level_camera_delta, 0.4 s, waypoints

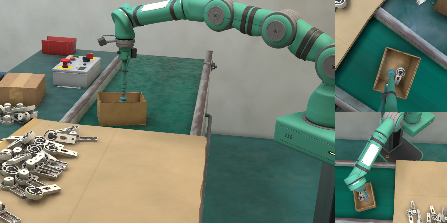R -130 641 1971, 0 100 0, -63 1 78, 40. Camera 721, 2 32 95, 100 -5 0

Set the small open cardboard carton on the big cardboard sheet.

R500577501501500500500
